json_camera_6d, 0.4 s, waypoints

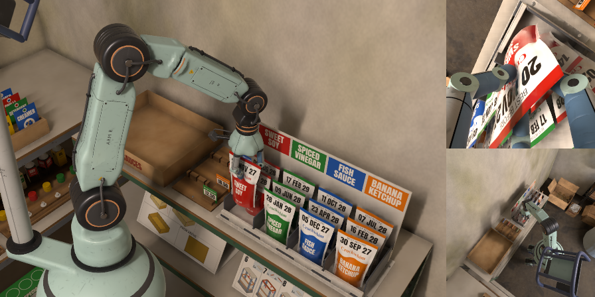R 59 66 1391, -3 78 63, 63 -47 62, 10, tips 0 -13 147, 10 7 146, -11 7 146. Base. Camera 1146, -1 -77 -64
{"arm": {"position": [0.059, 0.066, 1.391], "rotation": [-0.776, -0.410, 0.479, 0.630, -0.473, 0.616], "gripper": 0.010, "thumb": [0.000, -0.013, 0.147], "index": [0.010, 0.007, 0.146], "middle": [-0.011, 0.007, 0.146]}, "base": [0.000, 0.000, 0.000]}

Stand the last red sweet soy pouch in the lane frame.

{"arm": {"position": [0.063, 0.094, 1.411], "rotation": [-0.777, -0.404, 0.483, 0.630, -0.475, 0.615], "gripper": 0.000, "thumb": [0.000, -0.007, 0.144], "index": [0.004, 0.002, 0.143], "middle": [-0.006, 0.003, 0.143]}, "base": [0.000, 0.000, 0.000]}
